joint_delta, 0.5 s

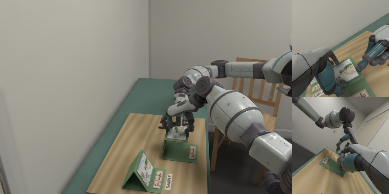R joints 100 61 -69 113 122 -32 -48, 695 -90 85, 16 52 -84, 25 80 55, 0, tips 45 96 117, 41 136 149, 8 50 80. L joints 116 41 -72 116 59 -81 57, 739 42 126, -1 -4 -100, -96 26 -1, 40, tips 23 -18 143, 23 -100 143, 9 -56 79. Torso joints 288. Camera 938 1025 719, -6 -92 -40, -100 7 -1

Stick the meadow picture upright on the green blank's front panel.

R500500500500499500500500t500500500i500499501m500500500 L503499503499505497499503t499502503i500498503m500500500
